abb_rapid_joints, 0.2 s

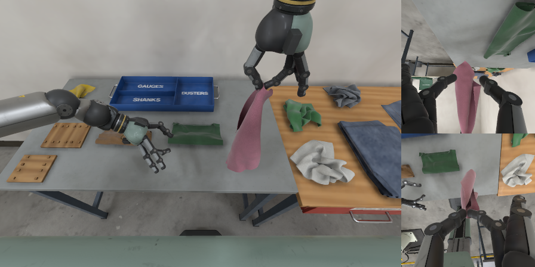R joints 149 28 -119 111 -75 48 -102, 445 -145 415, -1 -1 -100, -4 -100 1, 0, tips 0 -11 143, 23 88 141, 0 5 144, -23 78 145. L joints 83 66 -101 116 -36 24 -40, 451 117 158, -3 -79 -61, 100 -6 3, 43, tips 0 31 145, 23 -102 129, 0 -29 147, -23 -102 130. Torso joints 809. Base. Head 0 54. Camera 127 2 665, 58 0 -81, 0 -100 0
T_ROB_R: MoveAbsJ [148.9,27.8,-119.3,111.3,-74.9,47.9,-101.6], vmax, fine, tool0;
T_ROB_R: g_MoveTo 0.0;
T_ROB_R: Set_thumb [0.0,-11.4,143.5];
T_ROB_R: Set_index [23.0,87.6,141.0];
T_ROB_R: Set_middle [0.0,5.1,143.7];
T_ROB_R: Set_ring [-23.0,78.0,145.2];
T_ROB_L: MoveAbsJ [83.1,65.5,-101.3,116.0,-35.6,24.4,-39.6], vmax, fine, tool0;
T_ROB_L: g_MoveTo 42.7;
T_ROB_L: Set_thumb [0.0,31.0,145.4];
T_ROB_L: Set_index [23.0,-102.0,129.4];
T_ROB_L: Set_middle [0.0,-29.4,146.8];
T_ROB_L: Set_ring [-23.0,-101.8,130.0];
Set_torso [808.9];
Set_base [0.0,0.0,0.0];
Set_head [0.0,54.4];

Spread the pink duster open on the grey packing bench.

T_ROB_R: MoveAbsJ [149.8,27.2,-119.8,109.9,-75.7,49.0,-104.7], vmax, fine, tool0;
T_ROB_R: Set_thumb [0.0,0.2,138.3];
T_ROB_R: Set_index [23.0,89.2,140.3];
T_ROB_R: Set_middle [0.0,-10.6,135.7];
T_ROB_R: Set_ring [-23.0,78.2,145.2];
T_ROB_L: MoveAbsJ [81.3,66.9,-100.9,116.7,-33.0,24.5,-37.5], vmax, fine, tool0;
T_ROB_L: g_MoveTo 43.2;
T_ROB_L: Set_thumb [0.0,30.6,145.4];
T_ROB_L: Set_index [23.0,-101.5,129.9];
T_ROB_L: Set_middle [0.0,-28.8,146.8];
T_ROB_L: Set_ring [-23.0,-102.8,129.4];
Set_base [-0.1,0.1,0.0];
Set_head [-0.2,54.4];
